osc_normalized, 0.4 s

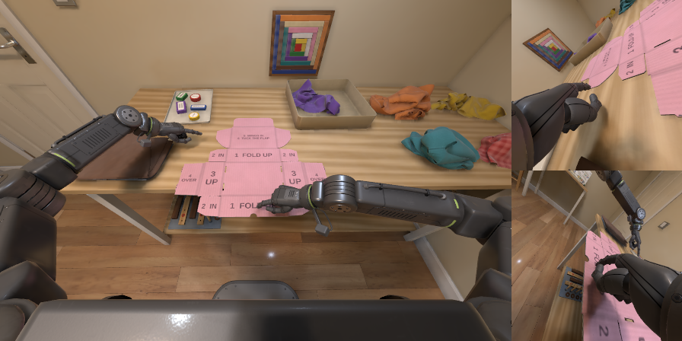R 354 -61 806, 7 19 -98, 33 92 20, 0, tips 28 66 79, 24 92 102, 4 34 54, -8 32 49, -19 31 46. L 625 281 826, 10 -14 -99, -59 79 -17, 0, tips 27 -66 79, 22 -113 90, 5 -34 54, -8 -32 50, -19 -32 46. Base. Head 0 52. Camera 129 0 1293, 61 0 -79, 0 -100 0

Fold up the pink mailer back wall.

[0.007, 0.001, -0.078, 0.000, 0.000, 0.000, 1.00, 0.000, 0.000, 0.000, 0.000, 0.000, 0.000, 0.000, 0.000, 0.000, 0.000, 0.000, 0.000, 0.000, 0.000, 0.000, 0.000, 0.000, 0.000, 0.000, 0.000, 0.000, 1.00, 0.000, 0.000, 0.000, 0.000, -0.036, -0.041, 0.000, 0.000, 0.000, 0.000, 0.000, 0.000, 0.000, 0.000, 0.000, 0.000, 0.000, 0.000, 0.000, 0.000]
